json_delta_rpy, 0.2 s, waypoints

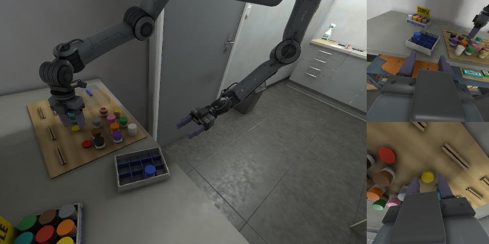R 335 -661 39, 0 0 -100, -15 -99 0, 48. L 387 -229 78, 57 -80 -21, -81 -58 0, 60. Base. Camera 876 -345 527, -76 16 -63, 9 99 14

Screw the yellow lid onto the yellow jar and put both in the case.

{"right": {"position": {"x": 0.0, "y": 0.0, "z": -15.0}, "grip": 0.08}, "left": {"position": {"x": 0.2, "y": 0.3, "z": 0.0}}, "base": {"forward": 0.0, "left": -0.1, "turn_left": 0.0}}
